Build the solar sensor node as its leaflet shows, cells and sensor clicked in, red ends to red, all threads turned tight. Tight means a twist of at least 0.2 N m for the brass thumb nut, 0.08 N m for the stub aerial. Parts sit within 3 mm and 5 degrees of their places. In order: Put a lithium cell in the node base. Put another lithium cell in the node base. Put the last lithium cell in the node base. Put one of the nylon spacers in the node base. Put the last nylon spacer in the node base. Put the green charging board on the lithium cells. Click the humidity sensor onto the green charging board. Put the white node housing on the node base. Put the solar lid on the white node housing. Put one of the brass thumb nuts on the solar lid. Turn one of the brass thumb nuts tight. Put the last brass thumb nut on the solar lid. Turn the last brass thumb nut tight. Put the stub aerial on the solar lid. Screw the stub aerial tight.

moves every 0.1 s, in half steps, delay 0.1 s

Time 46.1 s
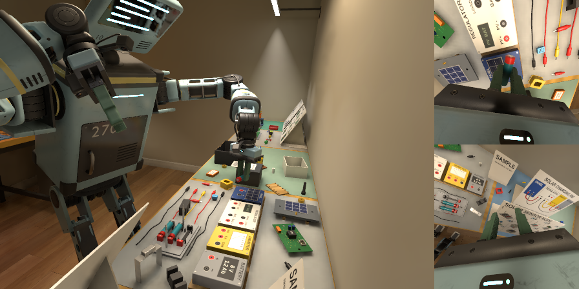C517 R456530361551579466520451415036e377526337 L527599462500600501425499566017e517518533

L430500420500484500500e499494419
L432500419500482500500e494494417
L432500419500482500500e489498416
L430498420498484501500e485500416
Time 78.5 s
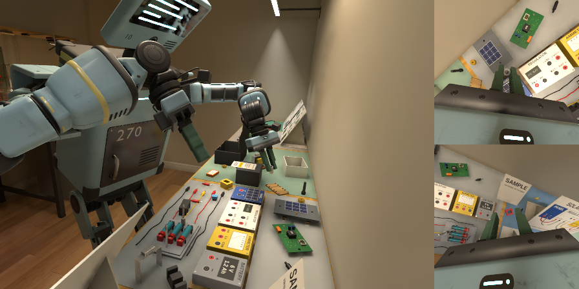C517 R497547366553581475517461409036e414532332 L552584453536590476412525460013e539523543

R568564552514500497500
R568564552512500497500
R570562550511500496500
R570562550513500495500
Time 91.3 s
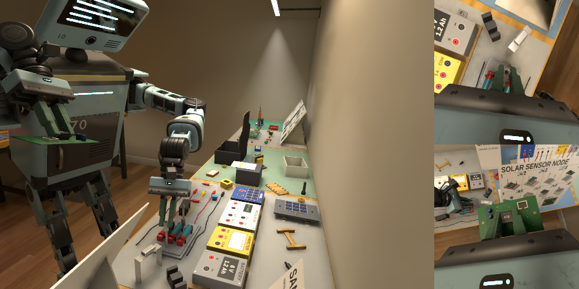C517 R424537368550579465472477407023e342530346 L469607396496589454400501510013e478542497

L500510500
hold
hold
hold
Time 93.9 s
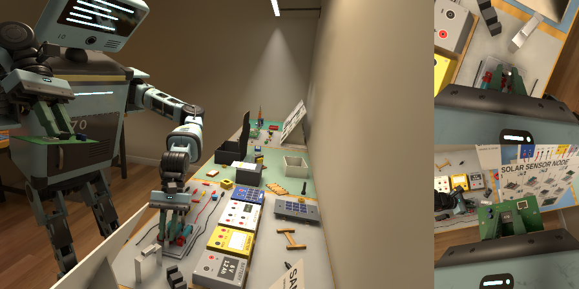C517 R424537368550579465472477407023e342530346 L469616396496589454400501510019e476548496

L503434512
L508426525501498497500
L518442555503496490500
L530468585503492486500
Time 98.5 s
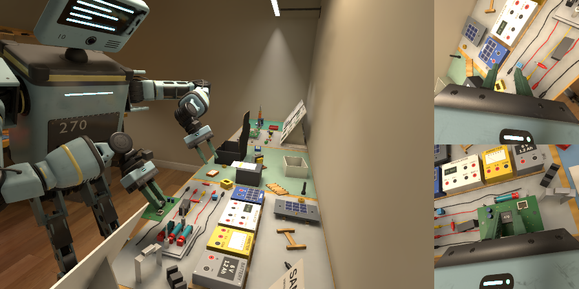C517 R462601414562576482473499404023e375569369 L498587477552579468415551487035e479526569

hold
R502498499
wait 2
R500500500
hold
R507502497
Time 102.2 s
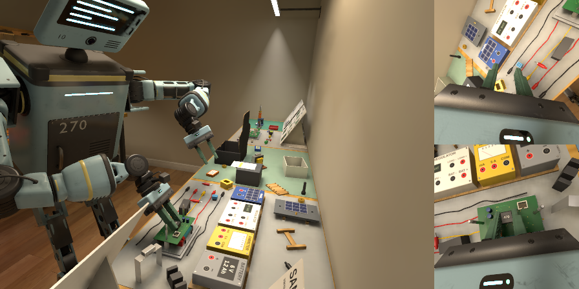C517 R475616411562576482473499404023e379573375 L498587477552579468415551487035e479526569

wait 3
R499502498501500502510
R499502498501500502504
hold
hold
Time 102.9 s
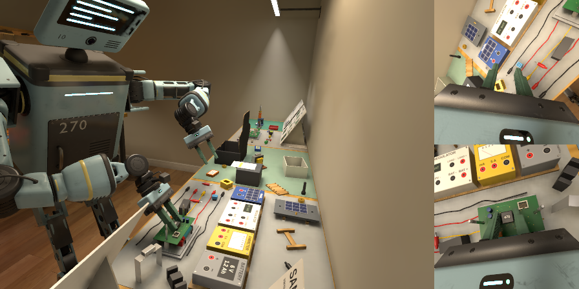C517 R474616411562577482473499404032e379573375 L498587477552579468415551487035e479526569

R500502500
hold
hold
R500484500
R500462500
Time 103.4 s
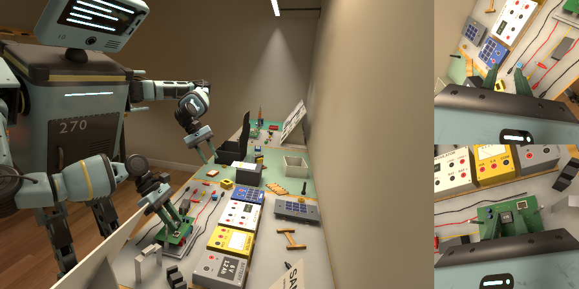C517 R474616411562577482473499404027e379573375 L498587477552579468415551487035e479526569

R500438500500502500500
R500424500e517464489
R497412499499506503500e523456488
R491406493500508504500
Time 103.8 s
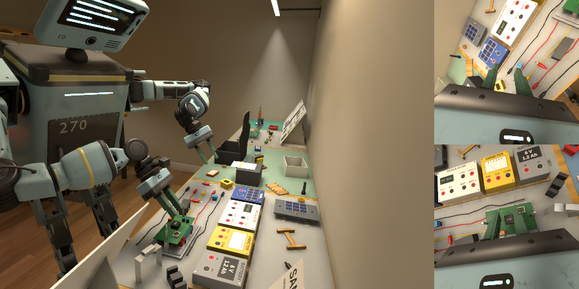C517 R474602410561577481472499404027e381568373 L498587477552579468415551487035e479526569

R471418477500510506500
R449434458500512504500
R431456446501510504500
R424470440501510504500
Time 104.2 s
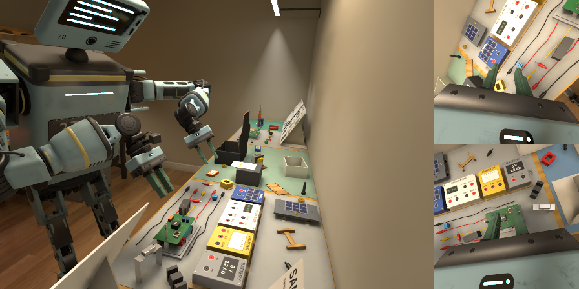C517 R466586404557579476464498407027e381560368 L498587477552579468415551487035e479526569

R423478436500510504500
R423478436500510504500
R421480437500510504500e425478457
R421478437500510504500
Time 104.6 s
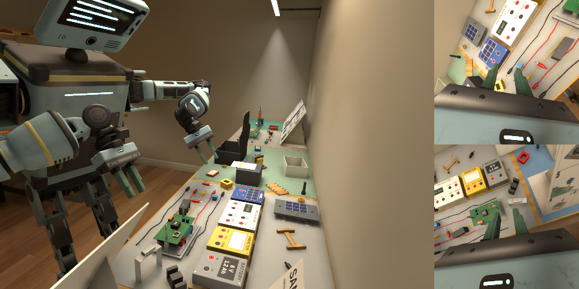C517 R450580391553580472457497410027e367557358 L498587477552579468415551487035e479526569

R421478437500510504500
R421478437500508504500
R421478437500508504500
R422478439500510504500
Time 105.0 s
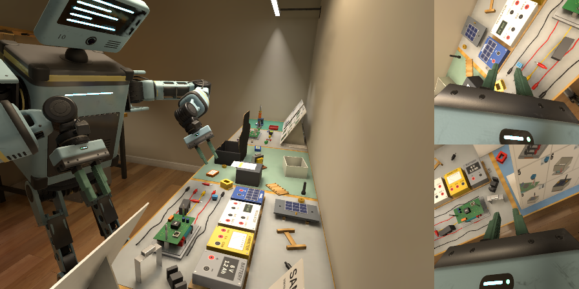C517 R432575377549582469452495413027e349552350 L498587477552579468415551487035e479526569

R428480443501510504500
R436480448501508504500
R452486461499506503500e438468497
R466492475499504503500
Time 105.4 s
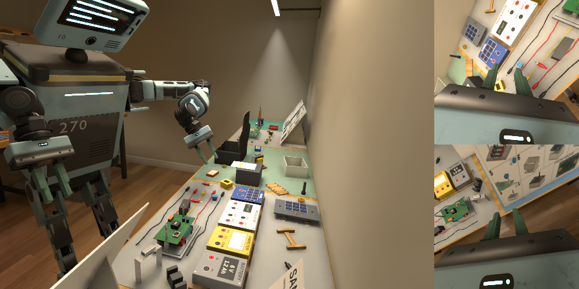C517 R417571365544583466446495416027e330545347 L498587477552579468415551487035e479526569

R484496487
hold
hold
hold
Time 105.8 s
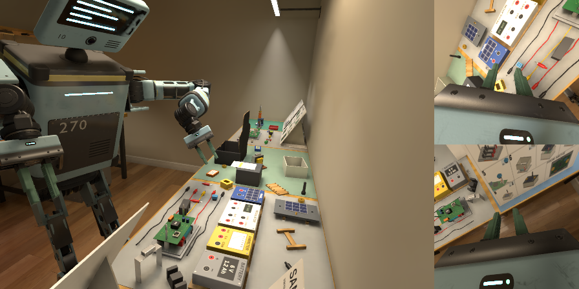C517 R414570363543583466445494417027e324542347 L498587477552579468415551487035e479526569

L502508499504502505500
L503518497509504512500
L507526495514506518500
L509532494517508521500
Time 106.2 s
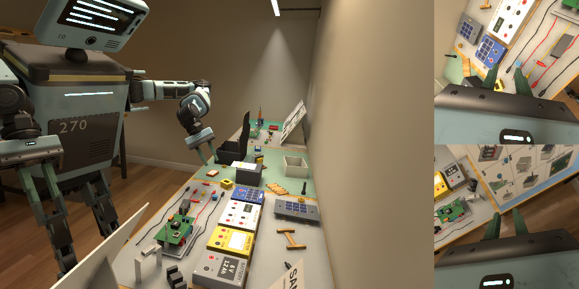C517 R414570363543583465445494417027e324542347 L499590477545585472411545493035e481525567

L508536493519510525500
L508538493519510527500
L509538494521510526500
L507536495521512526500e515496455
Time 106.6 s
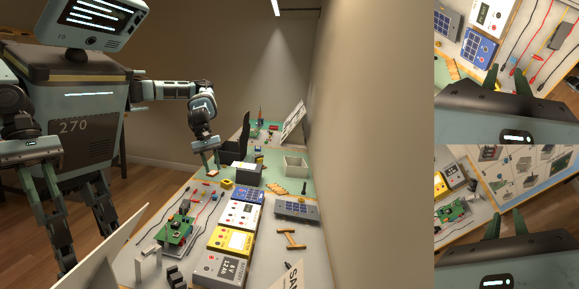C517 R414570363543583465445494417027e324542347 L501597475529594481405530503035e483525562

L506536493519512527500e514498449
L508536493519510527500
L507542495518510523500
R500500500 L505548496514508520500
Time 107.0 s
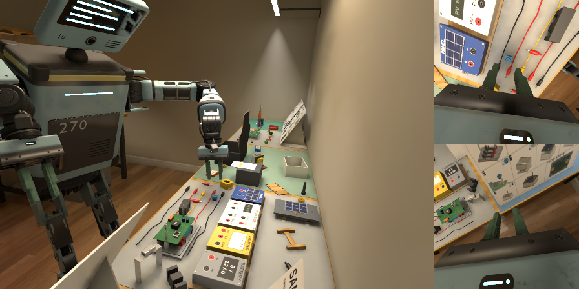C517 R414570363543583465445494417027e324542347 L502606474509599494401509514035e486525551

L504544499510504513500
L502536499506502504500
L500520500
L500506500500500500500
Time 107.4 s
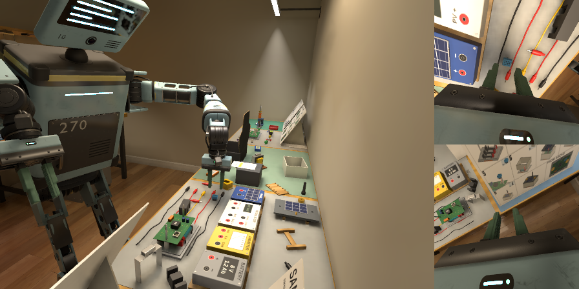C517 R414570363543583465445494417027e324542347 L503614474501600501402500518035e487530544

hold
hold
L501518502
L499538503
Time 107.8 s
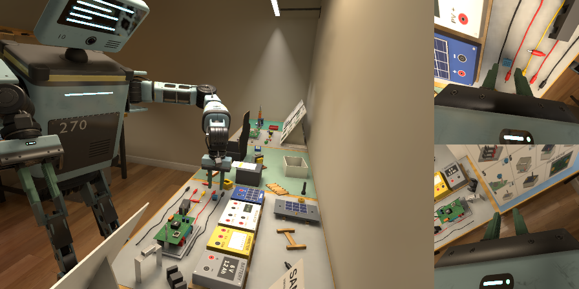C517 R414570363543583465445494417027e324542347 L503615474500600500402500518035e487530543

L497544503
L499540503
L501532502
L500524500
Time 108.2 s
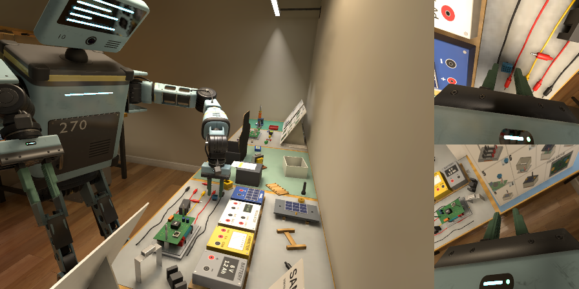C517 R414570363543583465445494417027e324542347 L503624474500600501402500518035e487535542

L500512500
hold
hold
L500500500500500500465
hold
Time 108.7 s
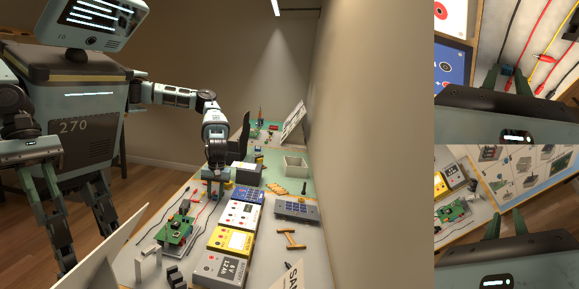C517 R414570363543583465445494417027e324542347 L503626474500600500402500518035e487536541

hold
hold
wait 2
L500488500
L500476500
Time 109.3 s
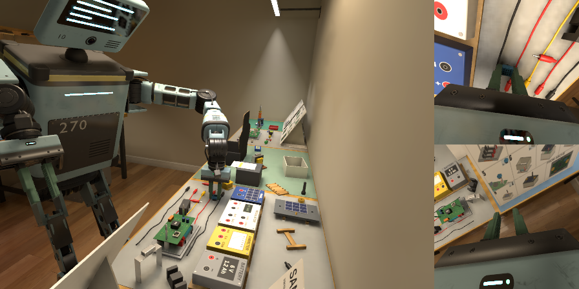C517 R414570363543583465445494417027e324542347 L503626474500600501402500518021e487536541

L500466500
L500464500e500476506
L500466500
L500474500
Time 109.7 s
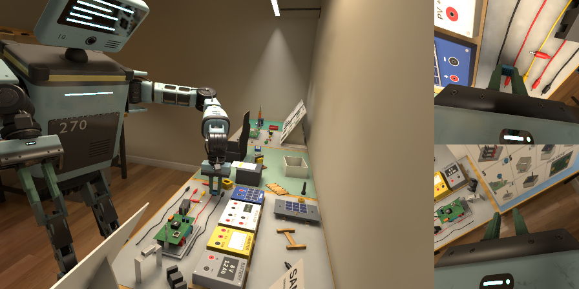C517 R414570363543583465445494417027e324542347 L503620474501600500402501518021e487533543

L500488500
hold
L500500500
hold
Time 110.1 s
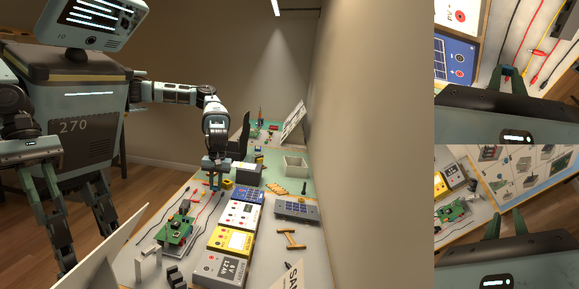C517 R414570363543583465445494417027e324542347 L503616474500600501402500518021e487531544

L497498499
L490488487499506496500
L479476470494512491500
L464466448491520488500
L451460431490526485500
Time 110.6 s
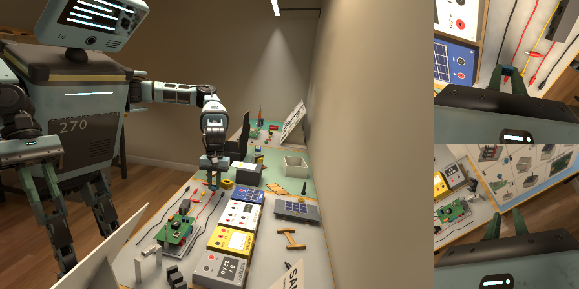C517 R414570363543583465445494417027e324542347 L500614471503600499403504522021e487530543

L445458423489528483500
L445456421489530483500e503476454
L445454421487530484500e501474448
L443456422486530482500e498476447
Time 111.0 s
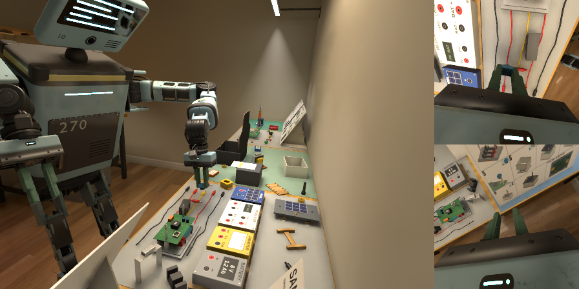C517 R414570363543583465445494417027e324542347 L489604455514598489410518541021e488526535

L442454420486530482500
L442456420489530483500
L446458425489528483500
L452462433490524485500
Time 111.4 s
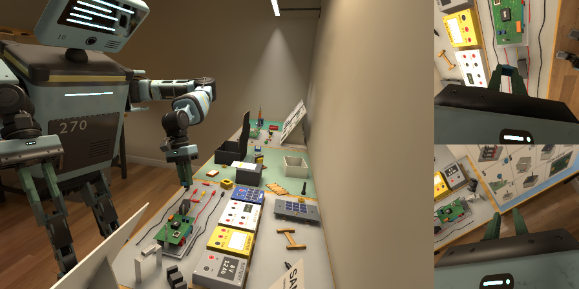C517 R414570363543583465445494417027e324542347 L477595438523594475425533557021e487521522

L462470448491520488500
L475480465493514492500
L487490484e495490487
L496498495
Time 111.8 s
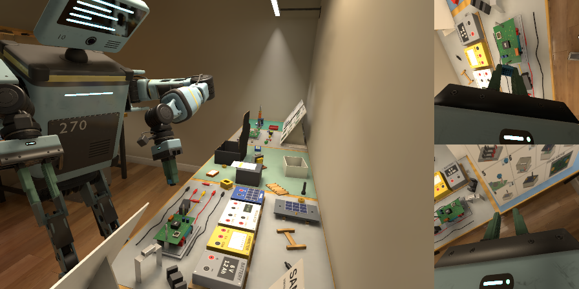C517 R414570363543583465445494417027e324542347 L468588426527590466438544565021e485519513

hold
hold
B501500500
B508503500
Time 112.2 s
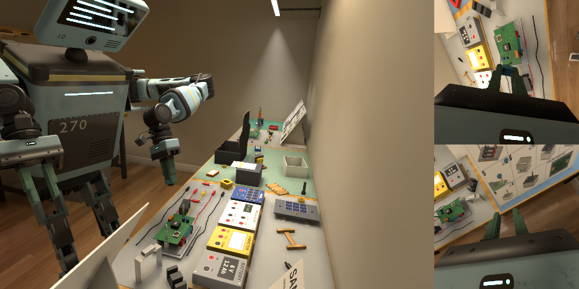C517 R414570363543583465445494417027e324542347 L468588426527590465438544565021e484518513

B520507500
B534511501
B546514501
B554517501
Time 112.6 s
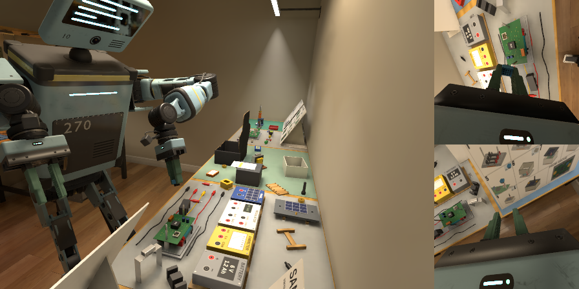C517 R421570361544583465445494417027e332542345 L475587424528589465438544565021e492518511

B556518500
B554518501
B547516501
B537512501
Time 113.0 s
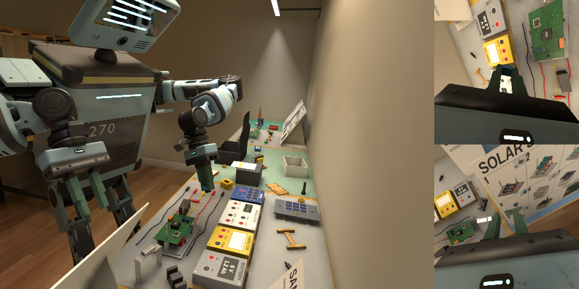C517 R447570354543583466445494416027e356542338 L500588417527590465438544565021e516518504

B525508500
B511503500
hold
hold
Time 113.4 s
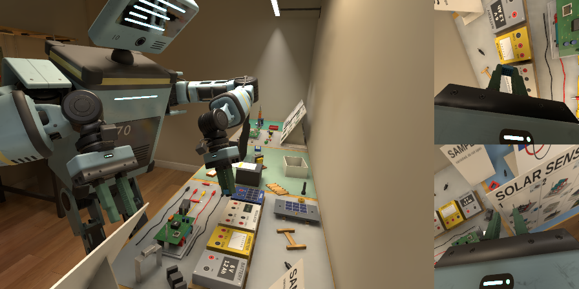C517 R460571350543584466446494416027e369542334 L513588413527590465438544565021e528518501

hold
hold
hold
hold
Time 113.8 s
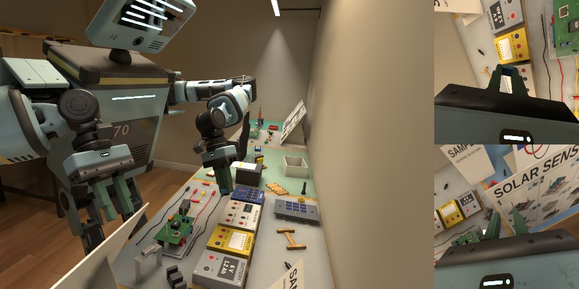C517 R458570351543583466446494416027e368542335 L511588414527590465438544565021e527518501

hold
L490504497503508501500
L482510492504516505500
L471514488507522506500
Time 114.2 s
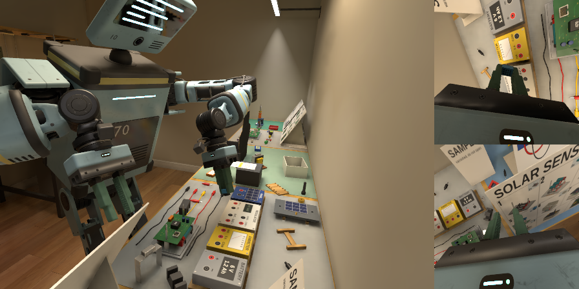C517 R458570351543583466446494416027e368542335 L511588414526590465439543567021e528518501

L464516486509528507500
L462518485510532509500
L462518485510532509500
L460520486510534509500
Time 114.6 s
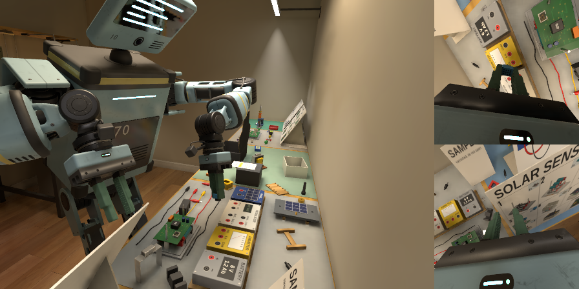C517 R458570351543583466446494416027e368542335 L504592411514593467452536580021e527520497

L460520486512534508500
L459520484512534508500
L460518486510532509500
L460518486511532511500
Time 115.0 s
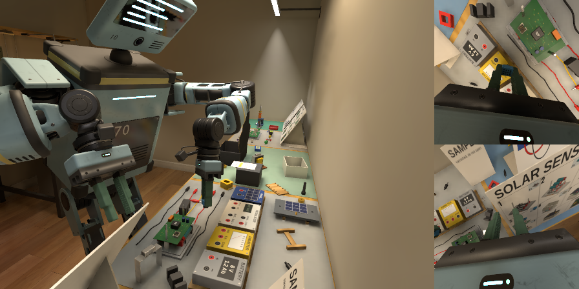C517 R458570351543583466446494416027e368542335 L495596408501596474472526592021e525523491

L460518486510534509500
L461518488510534509500e483514462
L463518489512534508500
L463518487512534508500
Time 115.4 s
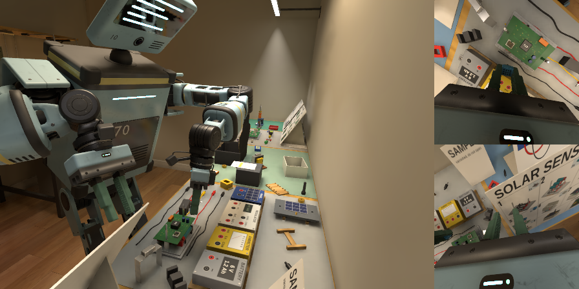C517 R458570351543583466446494416027e368542334 L486600405488598483494517598021e522527483

L461518488510532509500
L463522489509530507500
L470526490509526507500
L480532493506518504500
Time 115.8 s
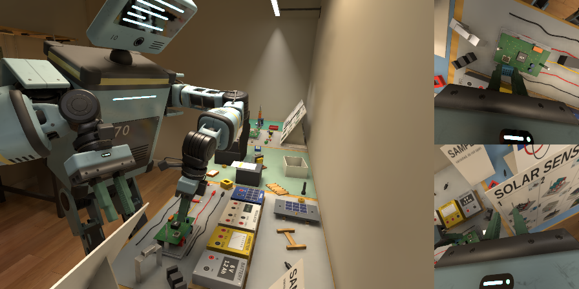C517 R458570351543583466446494416027e368542334 L478605402479598496520508598021e515533473

L490532495503510501500
L497520499
hold
hold
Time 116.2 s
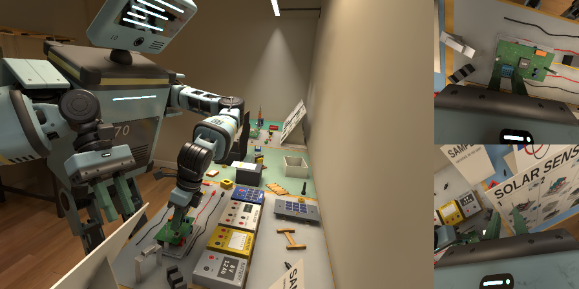C517 R458570351543583466446494416027e368542334 L475610401478597500526506596021e514536471

hold
L504512499501500502500
L507524497
L506522498
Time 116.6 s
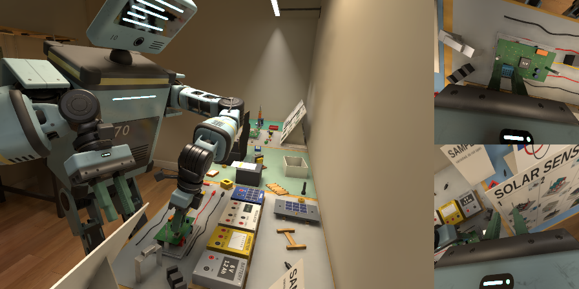C517 R458570351543583466446494416027e368542334 L476612401477597500526506596021e513537471

L502514499
L498510501
L498508501
hold
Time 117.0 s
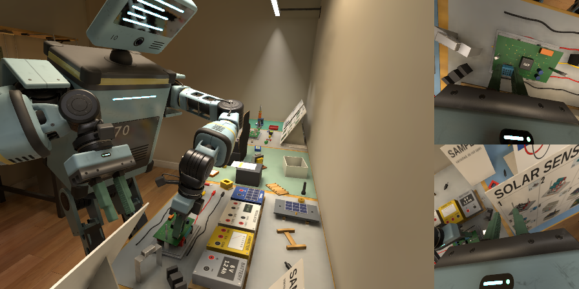C517 R458570351543583466446494416027e368542334 L476615401477597500526506596021e513539471

hold
L500504500
L503506501
hold
L503504503
L505504502
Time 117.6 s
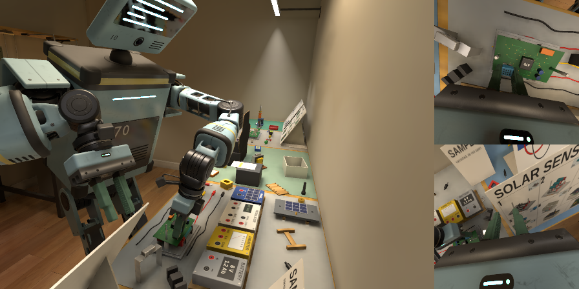C517 R458570351543583466446494416027e368542334 L477615401477597500526506596021e513539471

L505506502
L503506503503500497500
L503508503506500493500
L501510502506502489500
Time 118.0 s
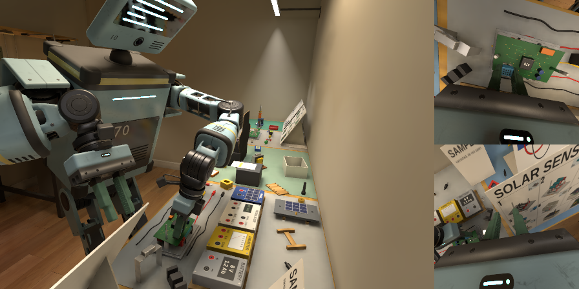C517 R458570351543583466446494416027e368542334 L477615401477597501526506596021e513539471

L501512502508502488500
L499514503
L499518503503500497500
L496522501
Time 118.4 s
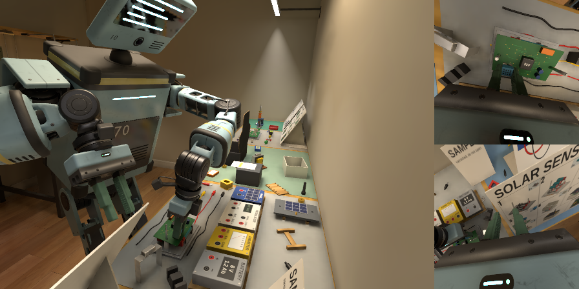C517 R458570351543583466446494416027e368542334 L477615401483598505527500596021e511538468

L494526502
L494530502
L493534503
L494530502
